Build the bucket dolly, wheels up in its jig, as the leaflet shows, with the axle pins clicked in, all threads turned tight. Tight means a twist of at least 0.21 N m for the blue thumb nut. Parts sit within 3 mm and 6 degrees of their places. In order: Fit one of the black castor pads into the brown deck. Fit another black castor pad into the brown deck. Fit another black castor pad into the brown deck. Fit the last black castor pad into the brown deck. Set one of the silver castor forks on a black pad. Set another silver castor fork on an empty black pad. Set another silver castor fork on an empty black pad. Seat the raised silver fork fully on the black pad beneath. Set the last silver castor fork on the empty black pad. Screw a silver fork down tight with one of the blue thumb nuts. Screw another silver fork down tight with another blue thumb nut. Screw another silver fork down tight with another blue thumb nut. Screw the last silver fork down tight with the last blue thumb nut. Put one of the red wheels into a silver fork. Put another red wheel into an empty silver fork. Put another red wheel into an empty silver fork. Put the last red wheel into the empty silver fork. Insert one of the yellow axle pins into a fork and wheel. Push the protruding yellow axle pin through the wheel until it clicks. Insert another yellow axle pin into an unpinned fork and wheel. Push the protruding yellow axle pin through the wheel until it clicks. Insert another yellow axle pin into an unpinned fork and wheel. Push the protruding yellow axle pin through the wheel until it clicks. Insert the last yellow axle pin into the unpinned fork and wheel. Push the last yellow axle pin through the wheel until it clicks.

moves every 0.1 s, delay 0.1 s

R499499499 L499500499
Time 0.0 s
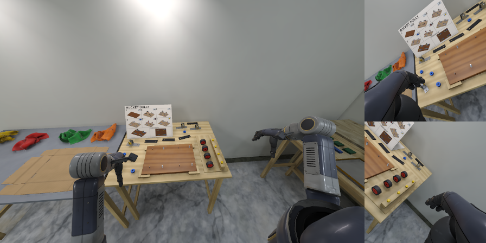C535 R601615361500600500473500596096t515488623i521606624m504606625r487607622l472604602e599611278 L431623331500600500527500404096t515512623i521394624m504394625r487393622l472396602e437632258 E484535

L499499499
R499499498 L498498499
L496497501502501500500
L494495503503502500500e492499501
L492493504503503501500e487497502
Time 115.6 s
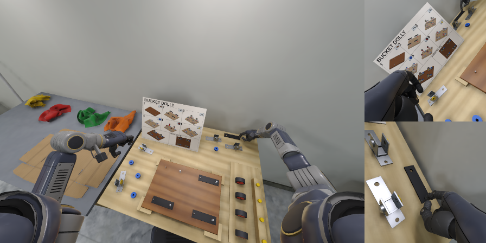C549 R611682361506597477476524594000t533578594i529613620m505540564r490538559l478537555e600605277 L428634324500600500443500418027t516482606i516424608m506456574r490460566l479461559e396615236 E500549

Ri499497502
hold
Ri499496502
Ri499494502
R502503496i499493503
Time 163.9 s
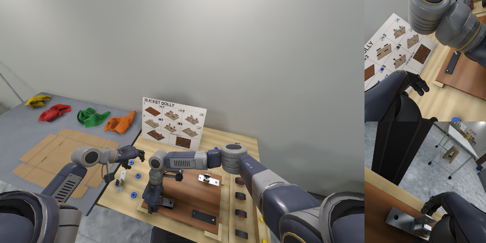C549 R470675278505600499466500406052t515512624i524579625m507580625r490540561l479539556e547609301 L438652314500600500423500436051t515486624i524420626m507420625r490460566l479461559e391608227 E500549

R501488499
R504481501500502500500l500500502
R509474504500506500500
R517473509500511500500l501500502
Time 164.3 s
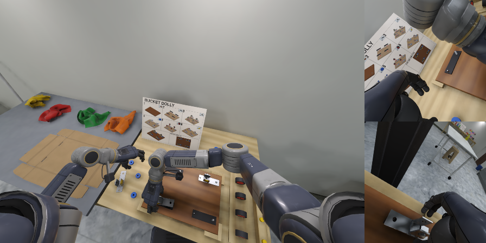C549 R471669278505600499463500407051t515513625i524580625m506580625r490540566l478539558e551607302 L438652314500600500423500436051t515486624i524420626m507420625r490460566l479461559e391608227 E500549

R525477515500516500500e539496500
R530483518500518500500
R532489519500518500500
R532494519500519500500
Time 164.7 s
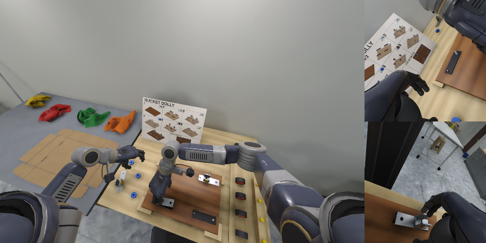C549 R481660285504600498442500418051t515513625i524580625m506580625r490540566l479539559e570607299 L438651314500600500423500436051t515486624i524420626m507420625r490460566l479461559e390608227 E500549

R531496518500519500500
R530497517500518500500e536500479
R529498518500518500500e533499479
R529499518500518500500e530500477
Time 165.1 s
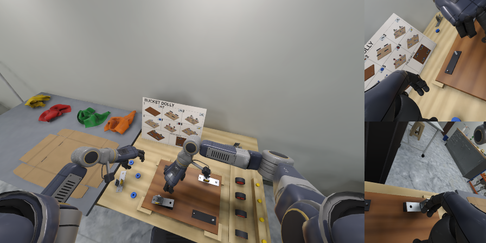C549 R494658293502600497422500438051t515513625i524580625m506580625r490540566l479539559e586608290 L438652314500600500423500436051t515486624i524420626m507420625r490460566l479461559e390608227 E500549

R528499516500519500500
R528499516501519500500
R527500516501518499500
R526500516500518500500
